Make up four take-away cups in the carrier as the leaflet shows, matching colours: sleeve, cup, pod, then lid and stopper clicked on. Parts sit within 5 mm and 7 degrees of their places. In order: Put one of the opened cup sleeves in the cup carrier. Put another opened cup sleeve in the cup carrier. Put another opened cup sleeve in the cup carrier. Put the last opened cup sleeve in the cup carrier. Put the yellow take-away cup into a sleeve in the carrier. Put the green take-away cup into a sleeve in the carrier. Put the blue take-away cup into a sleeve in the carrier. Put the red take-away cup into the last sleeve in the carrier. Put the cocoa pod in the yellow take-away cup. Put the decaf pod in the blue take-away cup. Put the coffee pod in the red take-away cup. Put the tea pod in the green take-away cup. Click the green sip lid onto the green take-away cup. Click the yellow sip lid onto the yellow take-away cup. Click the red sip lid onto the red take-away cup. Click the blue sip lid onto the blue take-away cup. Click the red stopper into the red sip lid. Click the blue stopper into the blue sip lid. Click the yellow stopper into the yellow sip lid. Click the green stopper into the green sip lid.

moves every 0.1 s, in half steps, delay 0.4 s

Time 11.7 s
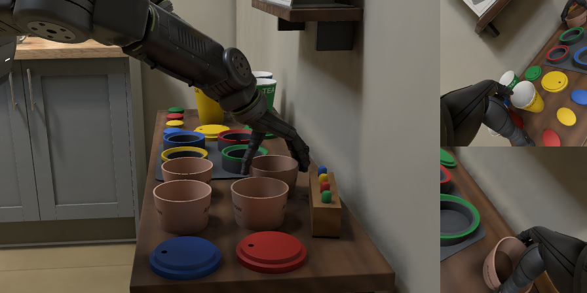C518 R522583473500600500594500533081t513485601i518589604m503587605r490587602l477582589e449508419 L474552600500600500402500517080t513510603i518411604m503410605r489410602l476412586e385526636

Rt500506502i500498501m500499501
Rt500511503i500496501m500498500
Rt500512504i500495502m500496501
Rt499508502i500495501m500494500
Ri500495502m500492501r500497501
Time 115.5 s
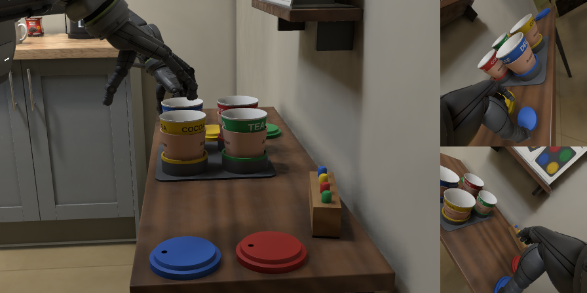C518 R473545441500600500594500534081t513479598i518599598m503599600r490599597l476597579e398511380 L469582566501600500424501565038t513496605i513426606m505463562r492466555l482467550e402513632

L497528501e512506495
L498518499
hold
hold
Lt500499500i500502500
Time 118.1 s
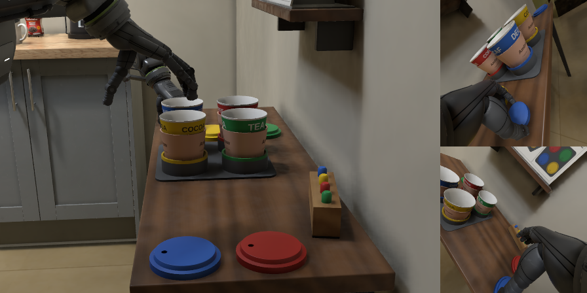C518 R473545441500600500594500534081t513479598i518599598m503599600r490599597l476597579e398511380 L469590566501600499424502565029t513491605i513435606m505463560r492466553l482467549e404515631

L515388433
L519404417
L523424405
L527454396t499497499i500503499
L527478396e586468429
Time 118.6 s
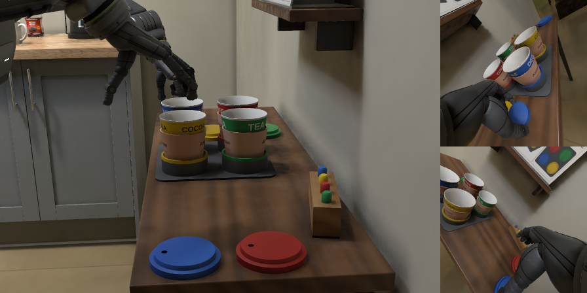C518 R473545441500600500594500534081t513479598i518599598m503599600r490599597l476597579e398511380 L470572560501600499424502565029t513491605i513435606m505463560r492466553l482467549e405509630

L522496412e573480436
L515502433t500498500
L507504463
L502502485
L499500497
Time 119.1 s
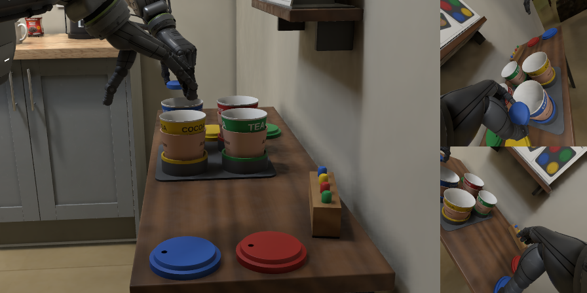C518 R473545441500600500594500534081t513479598i518599598m503599600r490599597l476597579e398511380 L475557540501600499424501565029t513491604i513436605m505463560r492466553l482467549e420500620

hold
hold
L499510502
L499520502
L499532502
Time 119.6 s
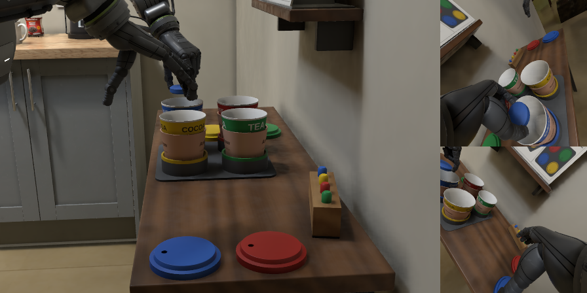C518 R473545441500600500594500534081t513479598i518599598m503599600r490599597l476597579e398511380 L478558532501600499424501565029t512491604i513436605m505463560r492466553l482467549e427498613

L499538502502500501500
L497536501
L497528501t501498500i500501500
L497516501t500499500
Lt500501500i500499500
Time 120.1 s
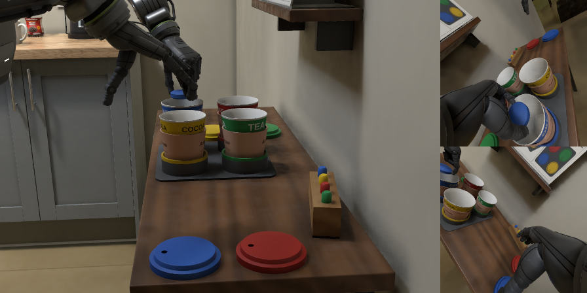C518 R473545441500600500594500534081t513479598i518599598m503599600r490599597l476597579e398511380 L478561531501600499424502565029t512491604i513436605m505463560r492466553l482467549e427500613

Lt500502500i500499500
Lt500502500i500498500
Lt500503500i500498500
Lt500501500i500496500m500500501r500500501
Lt500499500l500500501
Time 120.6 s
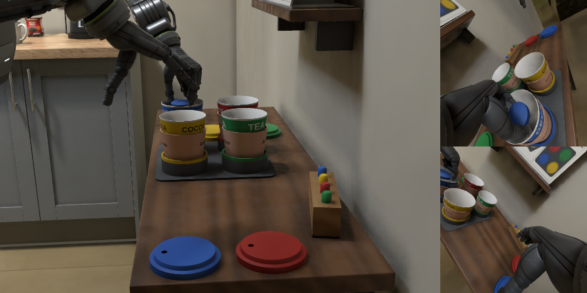C518 R473545441500600500594500534081t513479598i518599598m503599600r490599597l476597579e398511380 L478566532500600500424501565030t513492604i513435605m505463560r492466553l482467549e428503613

hold
hold
L497490501i500499500
L499478502
L498462508
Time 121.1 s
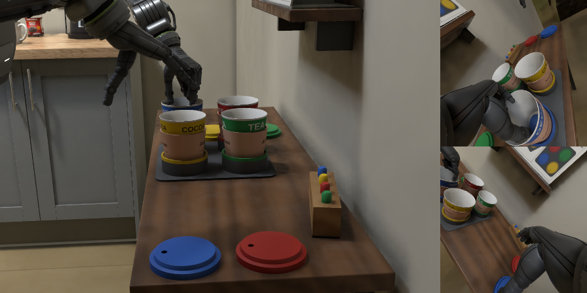C518 R473545441500600500594500534081t513479598i518599598m503599600r490599597l476597579e398511380 L478566532500600500424501565033t513493604i512431605m505464561r492466554l482467549e428503613

L495454518500498500500m500500501r500500501
L491460541t500499500e465480529
L488472567500496500500t500502500i500497500e448488544
L484494594500496500500t500503500i500496500
L481512611500494500500
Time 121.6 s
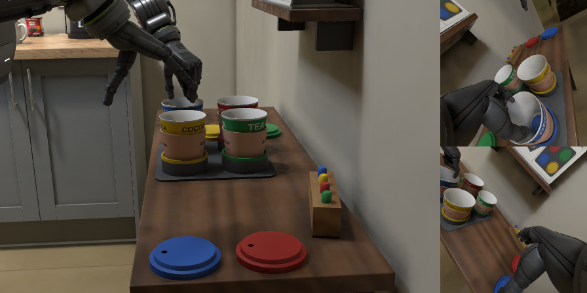C518 R473545441500600500594500534081t513479598i518599598m503599600r490599597l476597579e398511380 L478562532501600500424501565033t513492604i512430605m505463561r492466554l482467550e428501613

L478526621500492500500
L479538623500492500500
L477546622500492500500
L478550621500492500500e413534540
L479552619502492501500
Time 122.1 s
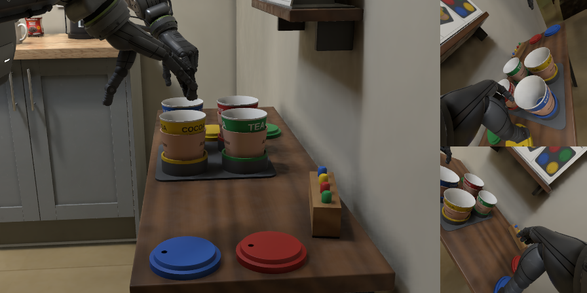C518 R473545441500600500594500534081t513479598i518599598m503599600r490599597l476597579e398511380 L476559546501600499423501563037t513495604i512427605m505463562r492466555l482467550e416501623

L479552619502494501500
L479552619502494501500
L478552616500494500500
L478550612500494500500
L482546602
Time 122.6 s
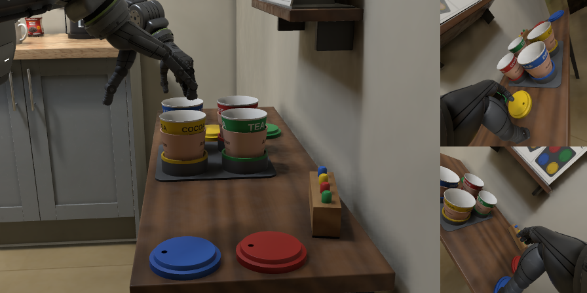C518 R473544441500600500594500534081t513479598i518599598m503599600r490599597l476597579e398511380 L471569574501600499419501558037t513495604i512426605m505463562r492466555l482467550e397509633

L486536582503496499500
L489526560
L492514535
hold
hold
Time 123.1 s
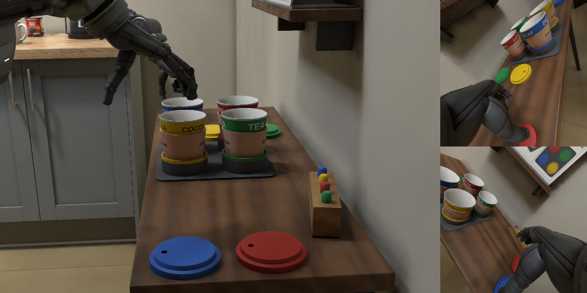C518 R473544441500600500594500534081t513479598i518599598m503599600r490599597l476597579e398511380 L468580598501600499417502555037t513495604i512426605m505463562r492466555l482467550e383515637

hold
hold
L499508497
L499520497499500502500
L499534497
L500540500
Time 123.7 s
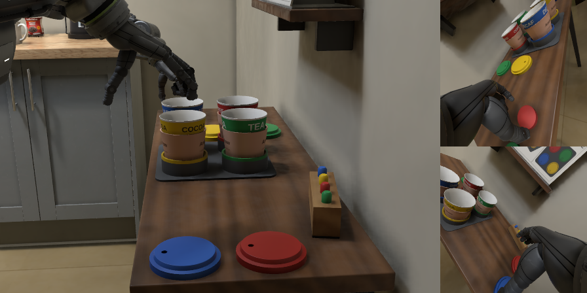C518 R473544441500600500594500534081t513479598i518599598m503599600r490599597l476597579e398511380 L467583604501600500416501554037t513495604i512426605m505463562r492466555l482467550e380516637

L500536500
L497528501
L498516499
hold
hold
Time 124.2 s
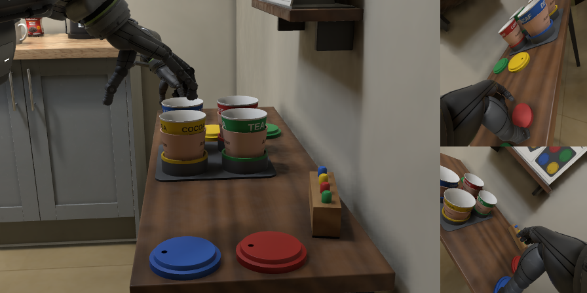C518 R473545441500600500594500534081t513479598i518599598m503599600r490599597l476597579e398511380 L467588604500600499416501554037t513495604i512426605m505463562r492466555l482467550e382516637

Lt500496500i500503500
Lt500494500i500506500
hold
Lt500495500i500505500
Lt500496500i500505500
Li500505500
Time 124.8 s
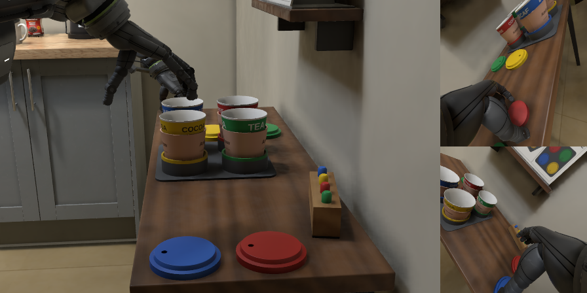C518 R473544441500600500594500534081t513479598i518599598m503599600r490599597l476597579e398511380 L467591604500600499416501554035t513494604i512427605m505463562r492466555l482467550e384517637

Lt500499500i500502500
Lm500500499r500500499
Ll501500499
hold
Lm500500499
Lr500499499
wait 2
L497486501
L499474497
L506456485
L517444470t500498500i500502500
L531436444
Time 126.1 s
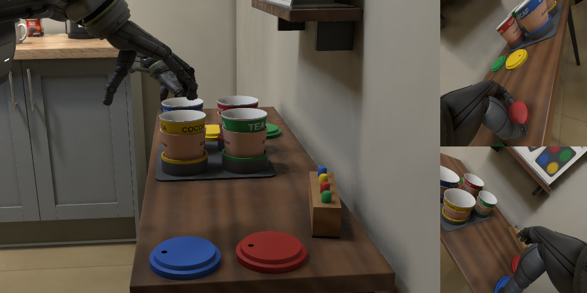C518 R473544441500600500594500534081t513479598i518599598m503599600r490599597l476597579e398511380 L467591604500600499416501554028t512489604i512433605m505463561r492466554l482467549e384517637

L545434424e554476489
L553438406e576468483
L558440397
L560442394
L561442392
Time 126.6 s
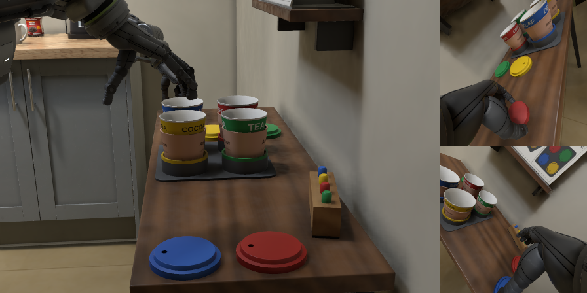C518 R473544441500600500594500534081t513479598i518599598m503599600r490599597l476597579e398511380 L469583599500600499416501554028t512489604i512434605m505463561r492466554l482467549e384515637

L561444392
L561448392
L562450390e598460436
L565452389
L566456388
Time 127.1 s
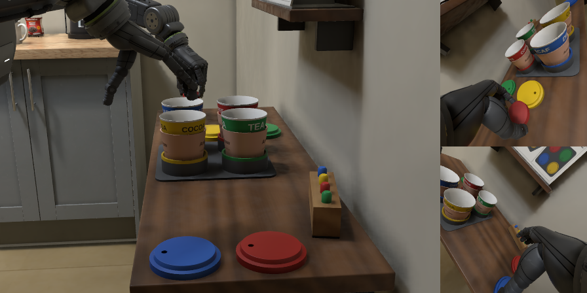C518 R473545441500600500594500534081t513479598i518599598m503599600r490599597l476597579e398511380 L482570578500600500416500554028t512489604i512434605m505463561r492466554l482467549e402509632

L564464387
L561476392
L557490399
L545498420e557500427
L532504442e541502443
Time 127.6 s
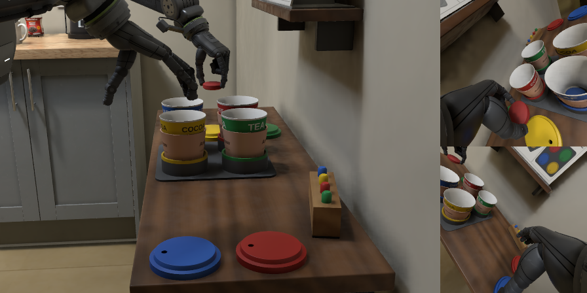C518 R473545441500600500594500534081t513479598i518599598m503599600r490599597l476597579e398511380 L496560555500600500416500554028t512489604i512434605m505463561r492466554l482467549e422501618

L518504469e520498468
Le512504484
hold
hold
hold
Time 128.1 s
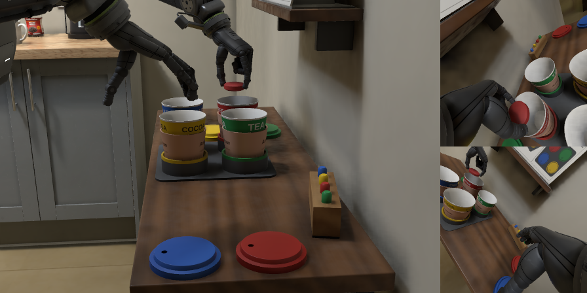C518 R473545441500600500594500534081t513479598i518599598m503599600r490599597l476597579e398511380 L507557535500600500416500555028t512489604i512434605m505463561r492466554l482467549e436500602

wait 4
L497498505
hold
hold
hold
L497500501
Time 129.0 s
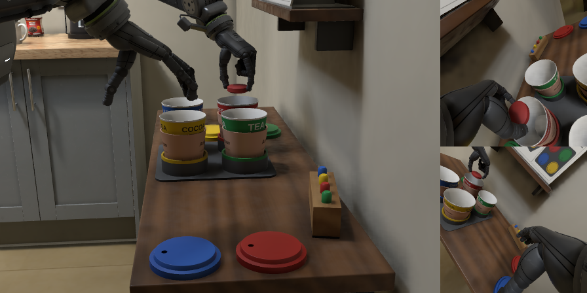C518 R473545441500600500594500534081t513479598i518599598m503599600r490599597l476597579e398511380 L508558533500600499416501554028t512489604i512434605m505463561r492466554l482467549e438500600

hold
L497504501
L496514500
L496526500501500498500
L496536500
L497536501
L497532501
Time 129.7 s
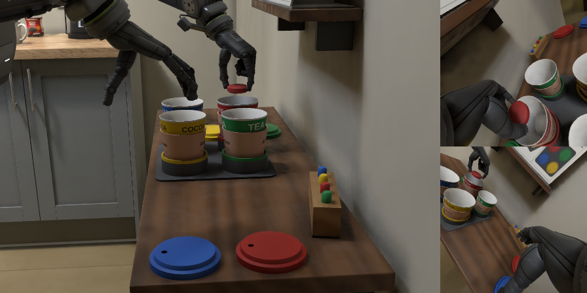C518 R473545441500600500594500534081t513479598i518599598m503599600r490599597l476597579e398511380 L508558534500600499416501554028t512489604i512434605m505463561r492466554l482467549e437500600

L499522502t500499500i500501500
Lt499500500i500501500
Lt500501500i500499500
Lt500502500i500498500
Lt500503500i500497500
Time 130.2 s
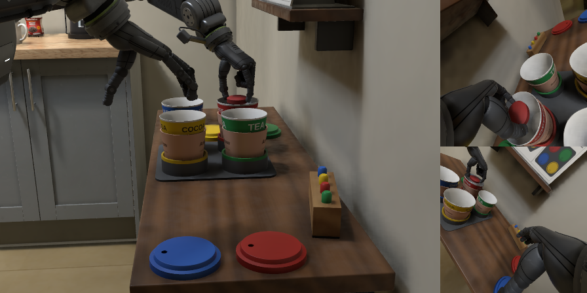C518 R473545441500600500594500534081t513479598i518599598m503599600r490599597l476597579e398511380 L508565533501600500416501554028t512489604i512434605m505463561r492466554l482467549e438503600

Li500497500
Lt500501500m500500501r500500501l500500501
hold
hold
Lm500500501r500500501
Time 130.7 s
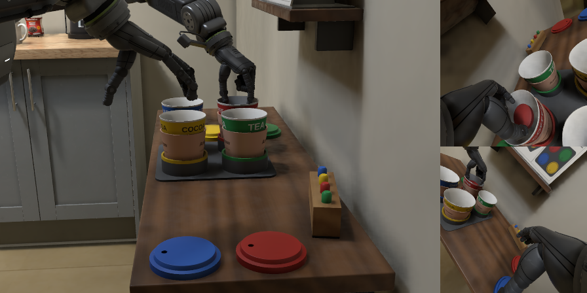C518 R473545441500600500594500534081t513479598i518599598m503599600r490599597l476597579e398511380 L508566533501600500416501554030t512491604i512432605m505463561r492466554l482467549e438504600

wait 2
L496486503
L496472503
L491458511e492476507
L486452524500498500500
L473462552500496500500
L461480577500494500500t501503500i501497500
L450502605500492500500t501504500i501496500
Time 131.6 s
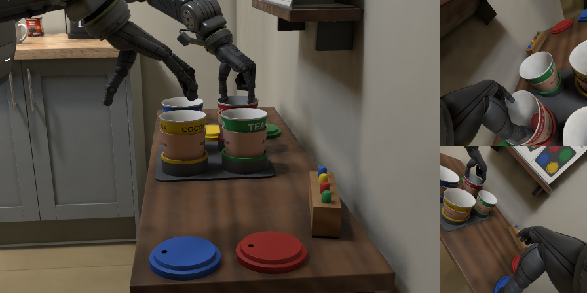C518 R473545441500600500594500534081t513479598i518599598m503599600r490599597l476597579e398511380 L508564534501600500416501554032t512492604i512430605m505464562r492466555l482467550e438503600

L444516620500490500500e422508585
L439528629499490502500t500502500
L437534628499488502500
L436538627499488502500
L436540627500488500500
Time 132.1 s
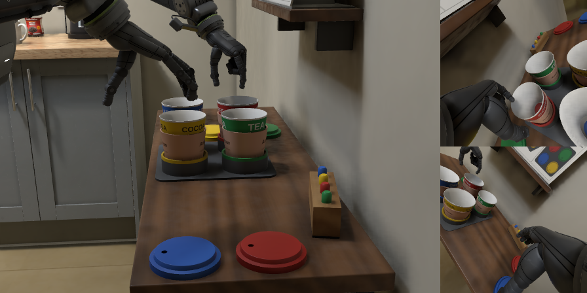C518 R473545441500600500594500534081t513479598i518599598m503599600r490599597l476597579e398511380 L503558545502600500414501552035t513494604i513428605m505463562r492466555l482467550e430500610

L437542628502488501500
L437544628502488501500e400530547
L438542626501488503500e400528540
L439542624499488502500e402530532
L437544625501488503500e404530524
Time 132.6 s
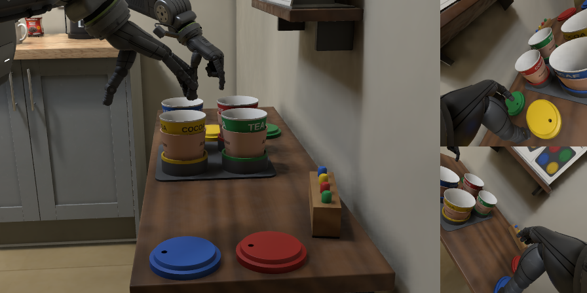C518 R473545441500600500594500534081t513479598i518599598m503599600r490599597l476597579e398511380 L490565571502600499410502544038t513496604i513426605m505463562r492466555l482467550e411505627

L439544624502490501500
L442542619502490501500
L444538611500492500500
L454532589500494500500
L467522566
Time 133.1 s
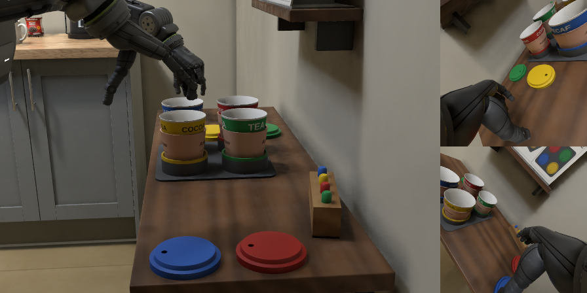C518 R473544441500600500594500534081t513479598i518599598m503599600r490599597l476597579e398511380 L479573596501600499407502537038t513496604i513426605m505463562r492466555l482467550e389512636

L481512538
L490504517
hold
hold
hold
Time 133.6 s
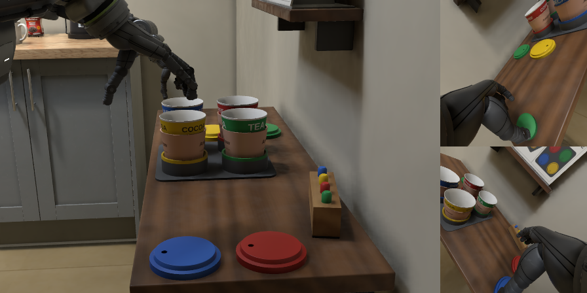C518 R473544441500600500594500534081t513479598i518599598m503599600r490599597l476597579e398511380 L467582620502600499405502532038t513496604i513426605m505463562r492466555l482467550e375516637

hold
hold
L499498497
L500498496
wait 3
L497508501
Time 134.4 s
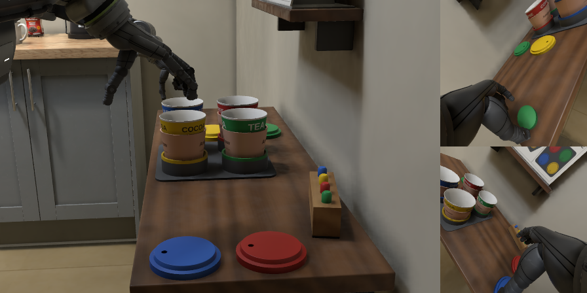C518 R473544441500600500594500534081t513479598i518599598m503599600r490599597l476597579e398511380 L466583622501600499405501531038t513496604i513426605m505463562r492466555l482467550e374517638

L496518503502498501500
L496532503
L497536501
L497534501500500500500
L498526499
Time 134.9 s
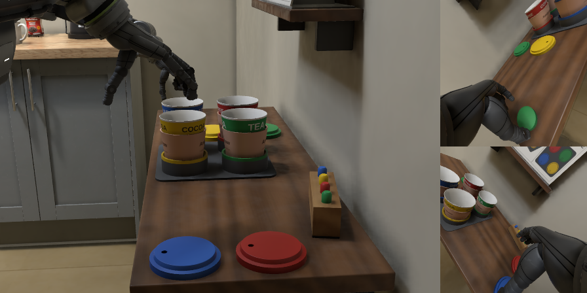C518 R473544441500600500594500534081t513479598i518599598m503599600r490599597l476597579e398511380 L466583622501600499405501531038t513496604i513426605m505463562r492466555l482467550e374517638

L498516499
hold
hold
Lt500497500i500503500
Lt500495500i500505500
